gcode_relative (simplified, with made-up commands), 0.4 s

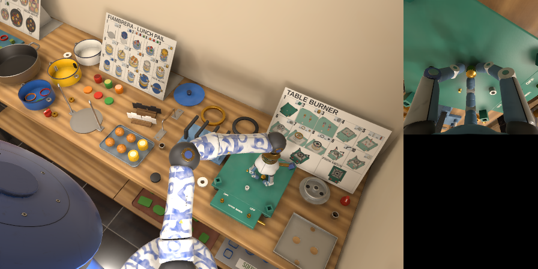R 579 -61 914, 0 2 -100, -99 13 0, 25, tips 0 -21 146, 18 9 146, -17 10 146. Base. Camera -85 -157 2079, 50 29 -81, 50 -86 1

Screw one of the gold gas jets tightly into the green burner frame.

G91 G1 X0.0 Y0.0 Z1.8 A0.0 B0.0 C2.0 S29.6
M100 (thumb) 0.0 0.0 1.0
M100 (middle) -1.6 1.5 0.2
